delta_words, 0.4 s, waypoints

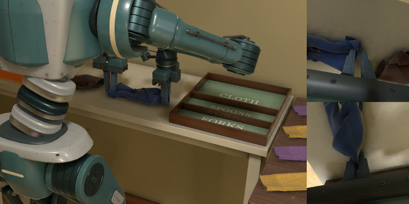R 47 701 1351, 0 100 0, 43 0 90, 6. L -140 700 1434, -1 100 -1, -90 -1 43, 13. Base. Camera 719, 0 46 89, 100 -1 0

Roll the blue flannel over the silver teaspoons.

R right 0 open 1 L up 15 tipaway 0 close 1 B500500500
